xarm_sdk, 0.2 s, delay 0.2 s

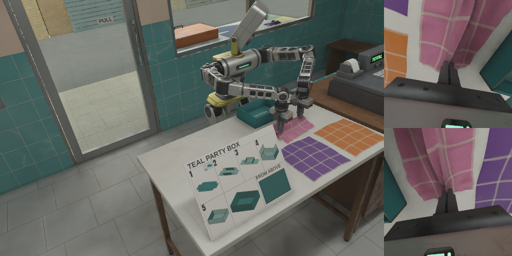R 541 -104 887, 1 0 -100, 99 15 1, 2. L 513 76 889, 1 0 -100, -99 -15 -1, 2. Base. Camera 1422 -1055 1732, -76 37 -54, 50 86 -10
right.set_servo_cartesian([541.2, -103.7, 887.1, 179.3, 0.0, 98.9])
right.set_gripper_position(18)
left.set_servo_cartesian([512.5, 75.5, 889.2, -179.2, -0.2, -81.2])
left.set_gripper_position(16)
base.move(0.0, 0.0, 0.0)

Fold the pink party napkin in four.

right.set_servo_cartesian([543.6, -103.5, 943.6, 176.5, 0.1, 99.0])
right.set_gripper_position(13)
left.set_servo_cartesian([516.3, 75.4, 945.6, -176.4, 0.0, -81.3])
